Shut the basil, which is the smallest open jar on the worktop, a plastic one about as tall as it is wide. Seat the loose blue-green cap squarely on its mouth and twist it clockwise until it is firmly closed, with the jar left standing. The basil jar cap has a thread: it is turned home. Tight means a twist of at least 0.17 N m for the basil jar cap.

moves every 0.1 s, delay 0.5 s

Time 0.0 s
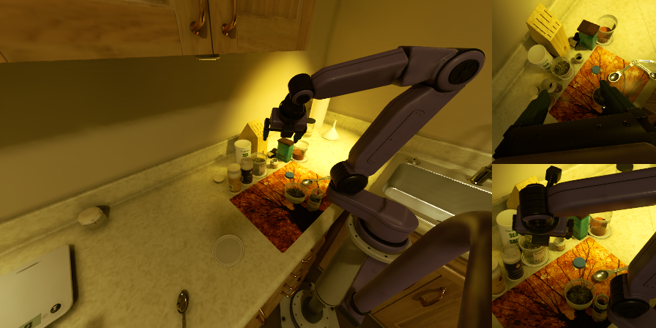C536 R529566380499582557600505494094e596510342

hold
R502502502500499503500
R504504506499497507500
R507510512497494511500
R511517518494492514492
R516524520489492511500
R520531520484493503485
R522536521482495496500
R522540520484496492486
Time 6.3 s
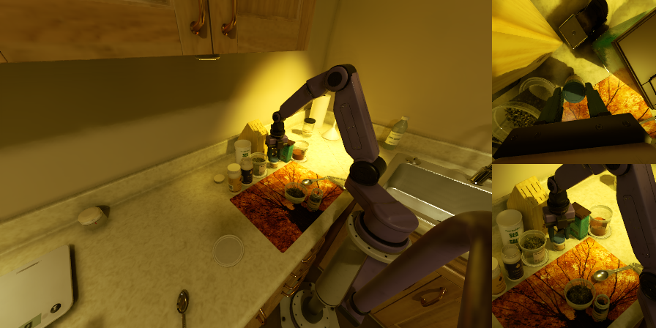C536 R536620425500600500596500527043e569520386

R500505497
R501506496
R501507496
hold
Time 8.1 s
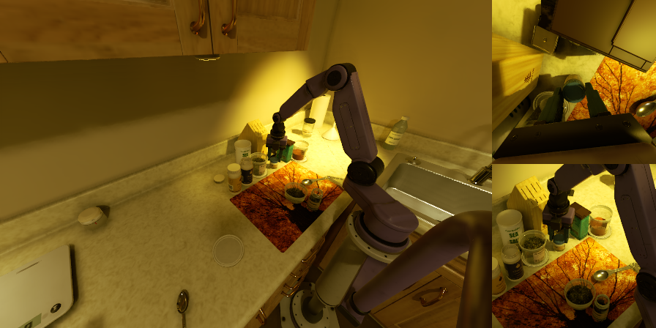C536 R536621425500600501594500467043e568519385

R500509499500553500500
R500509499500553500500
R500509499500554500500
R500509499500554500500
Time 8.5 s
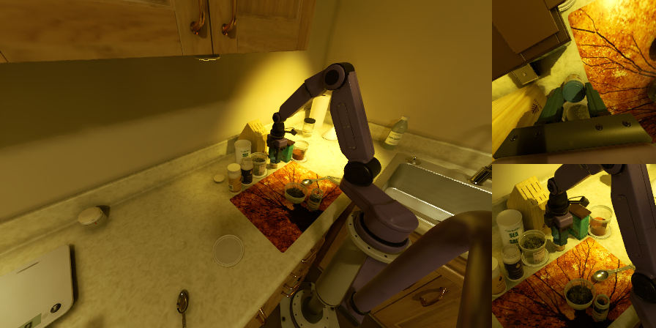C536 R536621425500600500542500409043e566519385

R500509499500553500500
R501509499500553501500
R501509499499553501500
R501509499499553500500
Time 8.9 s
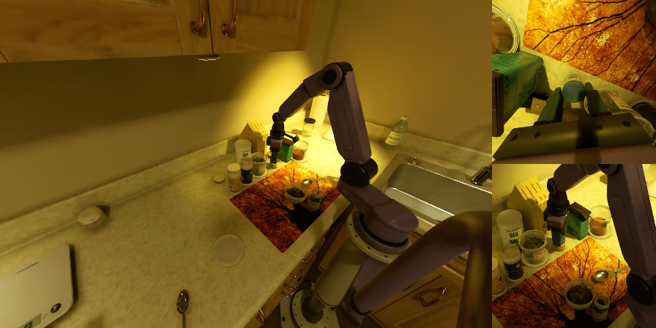C536 R536621425500600500463500407043e565518384

R501509499499554499500
R501509499500554500500
R501510499500553500500
R501510499499548500500
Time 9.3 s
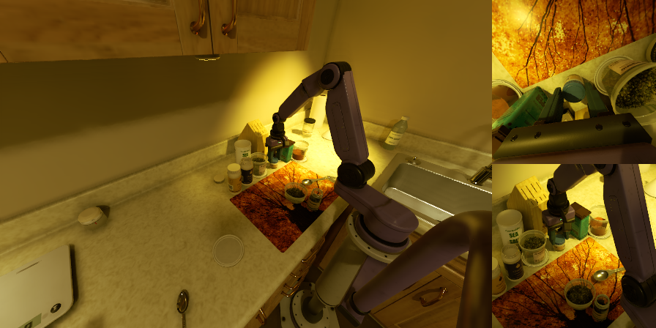C536 R536621425500600501407500462043e563518383

R501511499499540500500
R501512498500530500500
R502512498500521500500
R502513498499515500500
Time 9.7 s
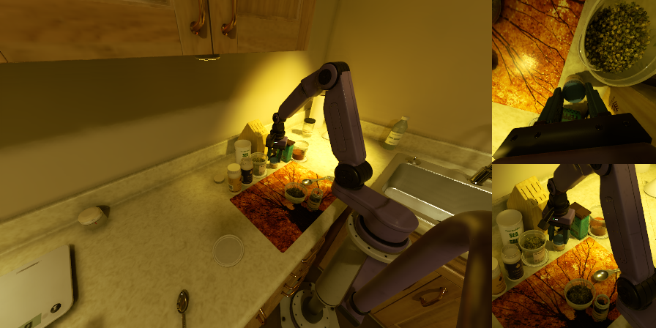C536 R536621425499600501409499541043e561518382

R502514498499511499500
R501514498499509499500
R502515497499508500500
R502516497499508500500
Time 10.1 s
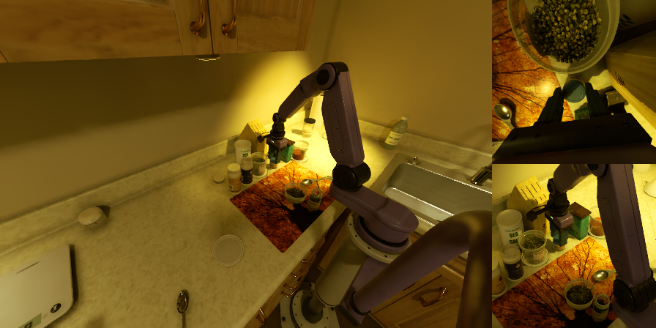C536 R536622425499600501448499585043e560518382

R500500500500498500500
R500500500500500500500
hold
R500501500
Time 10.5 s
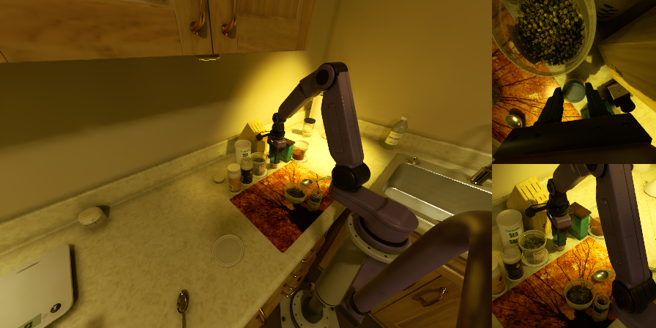C536 R536622425500600501463499593043e559518382

hold
hold
R500500500
hold
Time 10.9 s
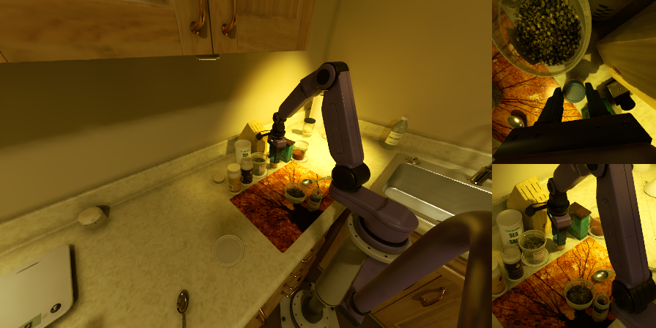C536 R536621425499600501466498594043e560518381

hold
hold
R500500500500500500512
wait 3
R500498500
R500488500
R500476500502500501500
R500463500506500503500
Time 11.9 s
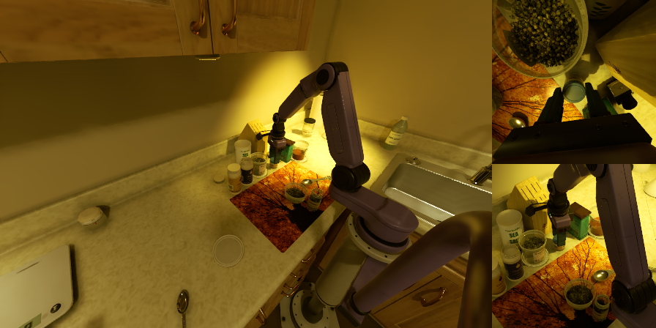C536 R536621425499600501468499595053e560518381

R500454499511500506507
R501454499516500509500
R501459499519500510512
R501468499519500510500
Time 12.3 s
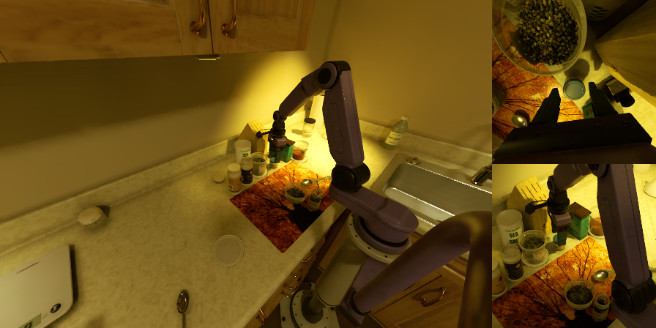C536 R536618425499600502468498595055e560517380

R501476499517500509504
R500484499513500507500
R500490499509500505500
R500495499505500503500
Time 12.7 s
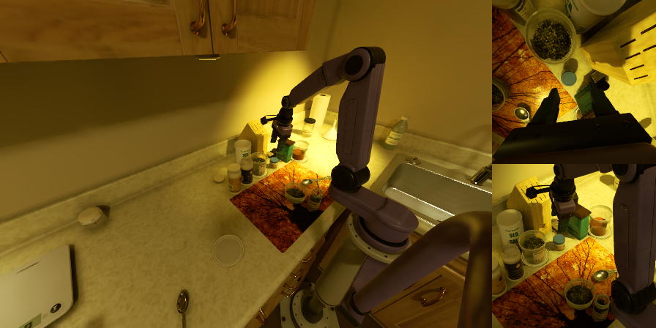C536 R536599424488597522469476592067e569509364

hold
hold
hold
hold
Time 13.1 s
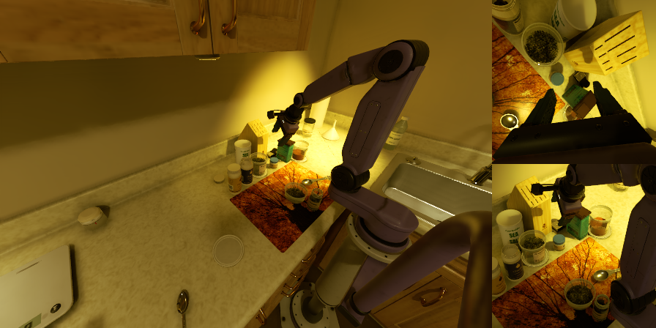C536 R536589424476587543474451583071e577507348

hold
hold
hold
hold
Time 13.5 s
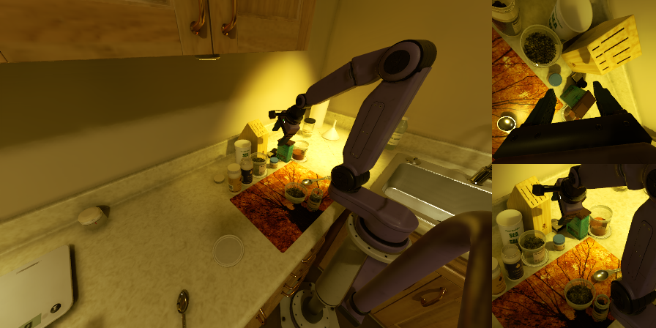C536 R536588424475585546475449582071e578506346

hold
hold
hold
hold
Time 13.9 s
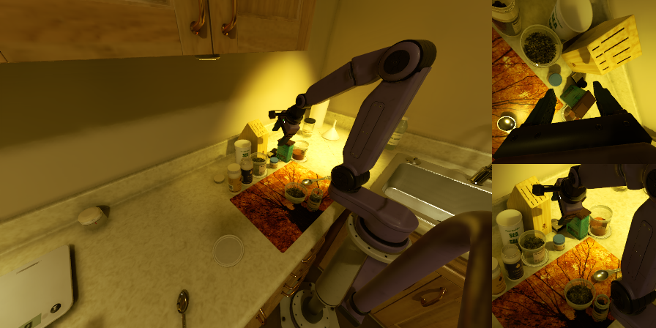C536 R536588424475585546475449582071e578506346

hold
hold
hold
hold
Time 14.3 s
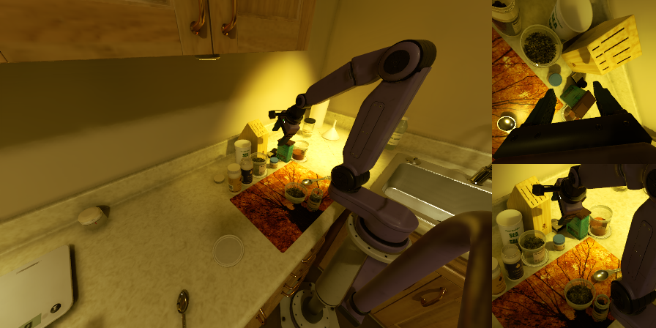C536 R536588424475585545475449582071e578506346

done
